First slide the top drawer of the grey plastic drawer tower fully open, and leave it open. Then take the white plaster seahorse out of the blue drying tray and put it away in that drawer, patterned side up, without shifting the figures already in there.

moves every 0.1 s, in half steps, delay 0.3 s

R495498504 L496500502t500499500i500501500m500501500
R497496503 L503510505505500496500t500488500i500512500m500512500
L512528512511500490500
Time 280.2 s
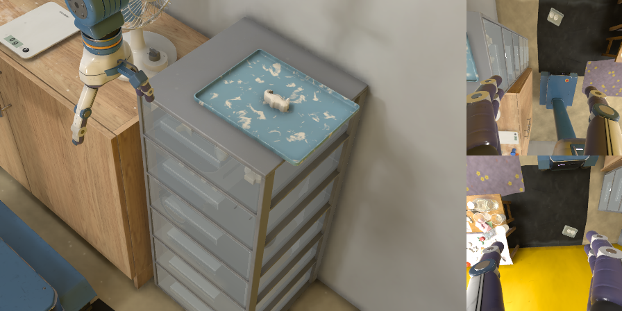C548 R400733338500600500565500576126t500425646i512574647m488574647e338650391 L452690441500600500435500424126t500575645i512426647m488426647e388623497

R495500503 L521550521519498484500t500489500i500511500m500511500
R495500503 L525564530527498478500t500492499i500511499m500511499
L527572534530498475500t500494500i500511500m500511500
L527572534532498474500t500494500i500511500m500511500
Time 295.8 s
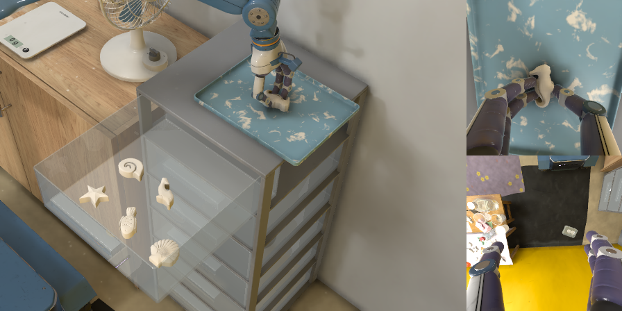C548 R400733338500600500565500576126t500425646i512574647m488574647e338650391 L528743512519598495435509425020t500520645i512480647m488485646e437667530

L491484504
L491468504
L490454502
L488452503
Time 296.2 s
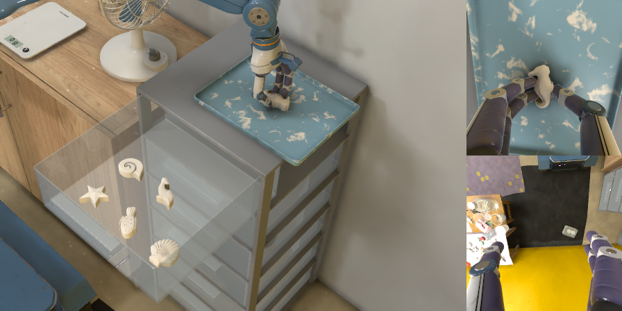C548 R400733338500600500565500576126t500425646i512574647m488574647e338650391 L528742512519598495435509425021t500520645i512480647m488484646e437667530

L488460503
L489470505
L489484505
hold
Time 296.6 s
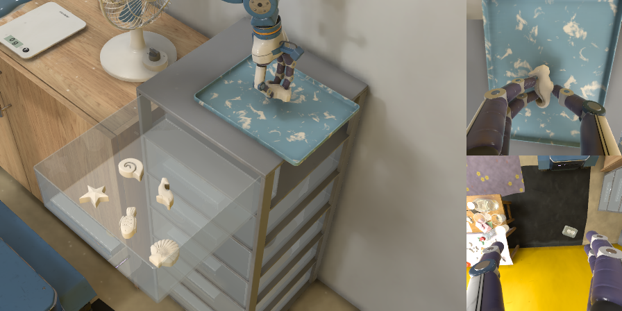C548 R400733338500600500565500576126t500425646i512574647m488574647e338650391 L528733512519598495435509425021t500520645i512480647m488484646e435664530

hold
L475498485
L458498462
L441496439
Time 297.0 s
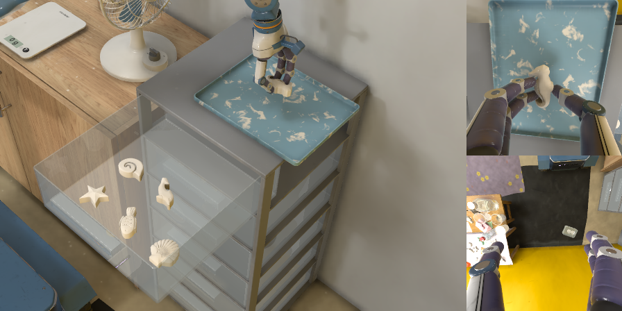C548 R400733338500600500565500576126t500425646i512574647m488574647e338650391 L528731512519598495435509425021t500520645i512480647m488484646e435663530

L430496425
L424496416t500489496i500513495m500504499
L424498412t500487495i500514495m500505498
L424498412t500486495i500515495m500506498
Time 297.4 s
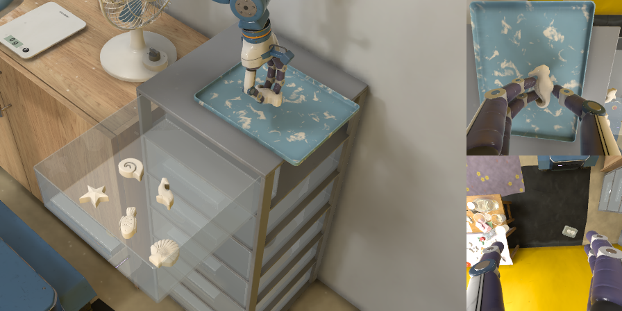C548 R400733338500600500565500576126t500425646i512574647m488574647e338650391 L521732502520598495435509425021t500520645i512480647m488484646e432657531

L425498414i500515495
L426498415
L427502415
L428518416
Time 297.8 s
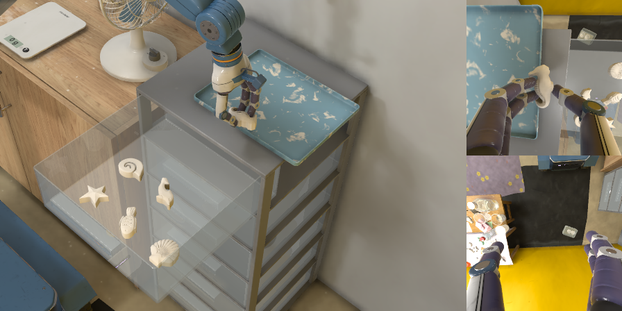C548 R400733338500600500565500576126t500425646i512574647m488574647e338650391 L505732481520598496435510425020t500520645i512480647m488485646e425645524

L435536422
L448564440
L463588458
L479606479
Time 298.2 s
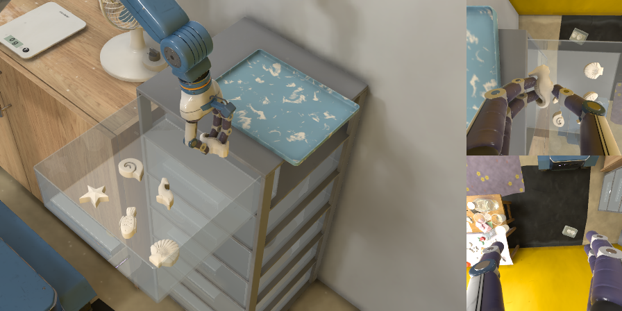C548 R400733338500600500565500576126t500425646i512574647m488574647e338650391 L492734465520598496435510424020t500520645i512480647m488485646e420640515

L490612493
L495612503
L495610504
L498592505
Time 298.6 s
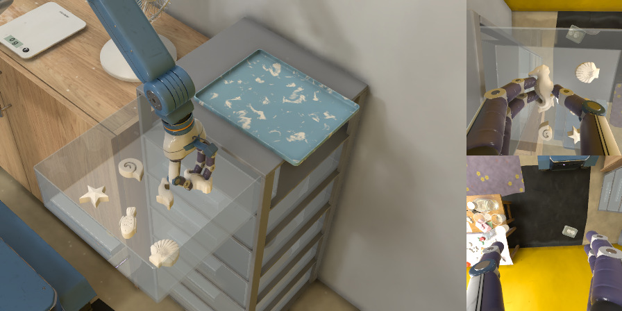C548 R400733338500600500565500576126t500425646i512574647m488574647e338650391 L486752457519598496435509424020t500520645i512480647m488485646e421644502

L497574503
L495548504
L495526504
Lt500488496i500514495m500504499
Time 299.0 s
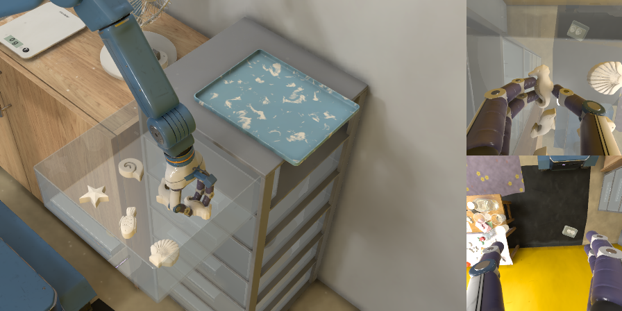C548 R400733338500600500565500576126t500425646i512574647m488574647e338650391 L486774456519598495435509424020t500520645i512480647m488485646e428655496

L495500504t500490497i500512496m500502500
hold
L498500505i500513495m500503499
Lt500492497i500511496m500503499
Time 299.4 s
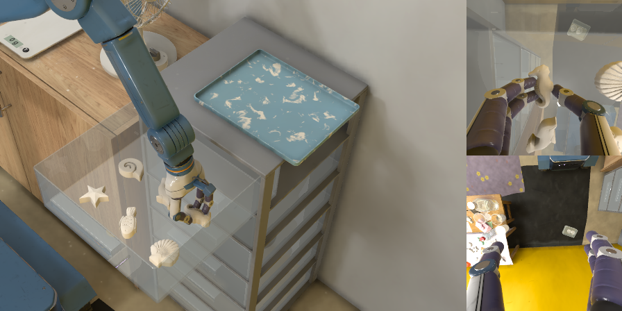C548 R400733338500600500565500576126t500425646i512574647m488574647e338650391 L486779456519598495435509425020t500520645i512480647m488484646e430660494

Lt500497499i500504499m500501500
L497498503t500501500i500499500m500499500
L497496503t500503500i500497500m500496500
L497492503t500505500i500495500m500495500
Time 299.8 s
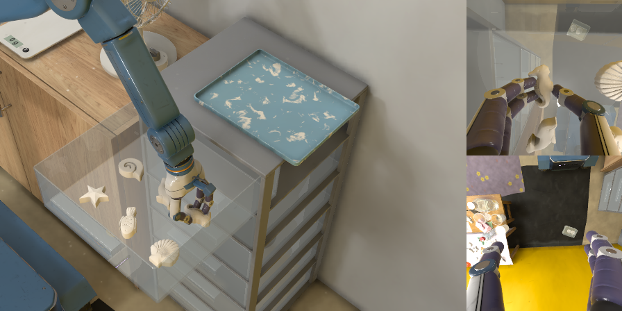C548 R400733338500600500565500576126t500425646i512574647m488574647e338650391 L486779456519598495435509425021t500520645i512480647m488484646e430660494

L498478505t500511500i500491499m500487500
L498460505t500508500i500493499m500490500
L495434504i500497500
L495414504t500501500
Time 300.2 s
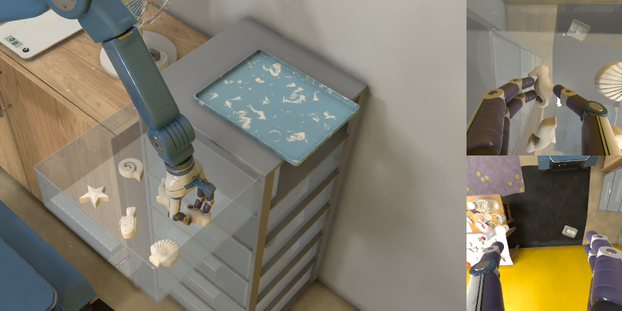C548 R400733338500600500565500576126t500425646i512574647m488574647e338650391 L486778456519598495435509425031t500525645i512474647m488479646e429659494

L495404504502500499500
L495396504
L487398506
L477398508
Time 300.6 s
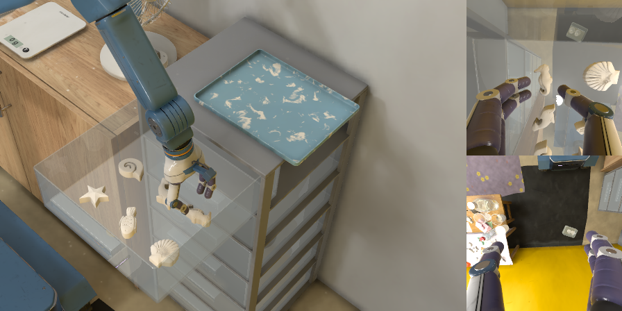C548 R400733338500600500565500576126t500425646i512574647m488574647e338650391 L486762456520598495435509425042t500530645i512471647m488472646e425649499

L467404509
L462414509
L468434508
L477456508
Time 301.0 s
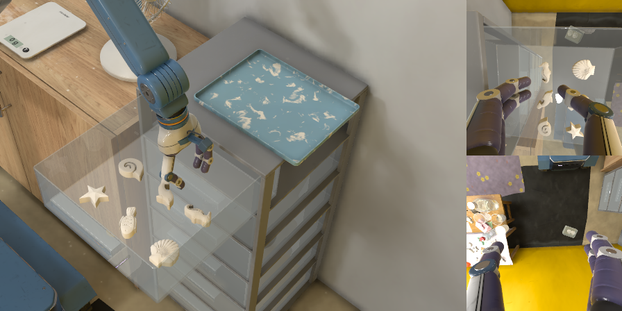C548 R400733338500600500565500576126t500425646i512574647m488574647e338650391 L483744457520598495435509425042t500530645i512471647m488471646e419641504

L487480506
hold
hold
hold
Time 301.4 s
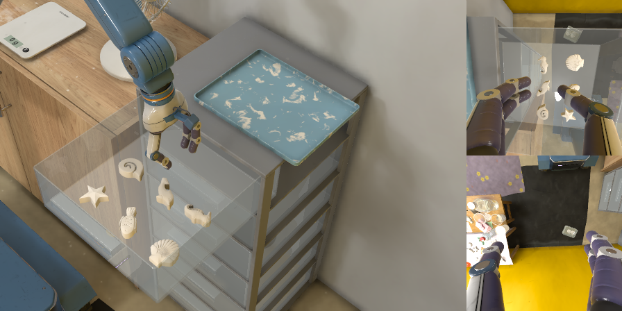C548 R400733338500600500565500576126t500425646i512574647m488574647e338650391 L477732458520598495435510425042t500530645i512471647m488471646e411633509

hold
hold
hold
hold
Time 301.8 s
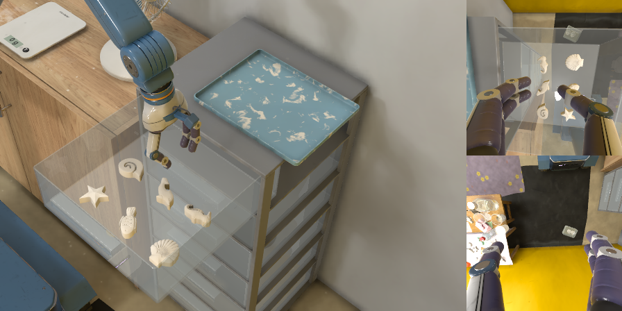C548 R400733338500600500565500576126t500425646i512574647m488574647e338650391 L477732458519598495435510425042t500530645i512471647m488471646e411633509

hold
hold
hold
hold
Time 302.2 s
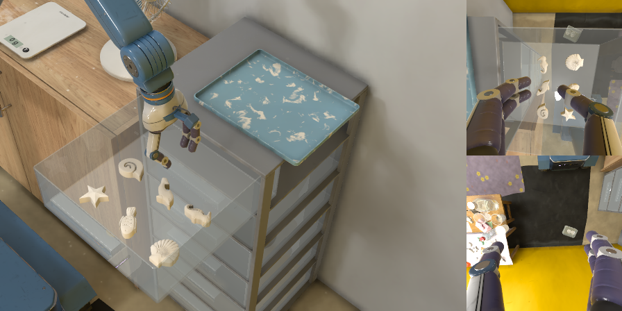C548 R400733338500600500565500576126t500425646i512574647m488574647e338650391 L477732458519598495435509425042t500530645i512471647m488471646e411633509

hold
hold
hold
hold
